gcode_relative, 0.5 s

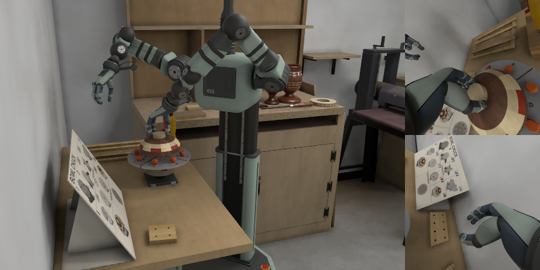R 417 -355 325, 0 -1 -100, 98 -18 1, 32, tips 13 17 104, 20 61 106, 5 61 105, -8 34 55. L 336 -160 202, 0 1 -100, -9 100 1, 41, tips 13 -12 104, 18 -64 105, 3 -67 105, -10 -63 102. Base. Camera 1505 608 654, -85 -42 -32, -45 89 1

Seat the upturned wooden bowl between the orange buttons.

T1 G91 G1 X0.0 Y0.0 Z0.0 A0.0 B0.0 C0.0 S32.6
T2 G91 G1 X-2.3 Y-2.4 Z-3.1 A0.0 B0.0 C-0.2 S26.3
